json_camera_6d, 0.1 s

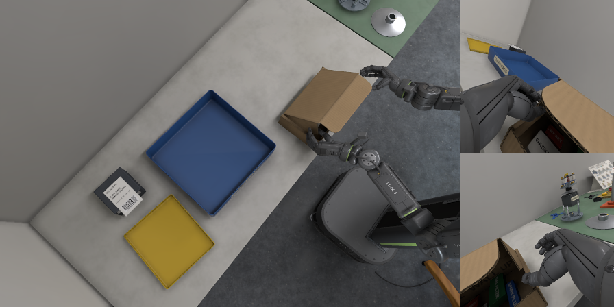R 478 -262 1140, -88 12 46, -1 -97 23, 51, tips 13 8 104, 17 73 105, 3 69 105, -10 70 102, -25 71 93. L 284 -78 1094, -36 -72 59, 92 -37 11, 2, tips 14 -34 104, 18 -50 106, 3 -48 107, -10 -47 102, -23 -41 91. Base. Camera 1986, 1 -26 -96
{"right": {"position": [0.478, -0.262, 1.140], "rotation": [-0.470, -0.202, -0.859, -0.009, -0.972, 0.234], "gripper": 0.051, "thumb": [0.013, 0.008, 0.104], "index": [0.017, 0.073, 0.105], "middle": [0.003, 0.069, 0.105], "ring": [-0.010, 0.070, 0.102], "little": [-0.025, 0.071, 0.093]}, "left": {"position": [0.284, -0.078, 1.094], "rotation": [-0.137, -0.589, -0.796, 0.923, -0.367, 0.113], "gripper": 0.002, "thumb": [0.014, -0.034, 0.104], "index": [0.018, -0.050, 0.106], "middle": [0.003, -0.048, 0.107], "ring": [-0.010, -0.047, 0.102], "little": [-0.023, -0.041, 0.091]}, "base": [0.000, 0.000, 0.000]}

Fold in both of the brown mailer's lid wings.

{"right": {"position": [0.490, -0.288, 1.117], "rotation": [-0.533, -0.038, -0.845, -0.128, -0.984, 0.125], "gripper": 0.058, "thumb": [0.013, 0.004, 0.104], "index": [0.017, 0.074, 0.106], "middle": [0.003, 0.075, 0.105], "ring": [-0.010, 0.075, 0.103], "little": [-0.023, 0.075, 0.092]}, "left": {"position": [0.285, -0.080, 1.096], "rotation": [-0.141, -0.592, -0.793, 0.925, -0.365, 0.108], "gripper": 0.000, "thumb": [0.016, -0.041, 0.102], "index": [0.017, -0.043, 0.105], "middle": [0.004, -0.043, 0.105], "ring": [-0.010, -0.047, 0.102], "little": [-0.023, -0.041, 0.091]}, "base": [0.000, 0.000, 0.000]}
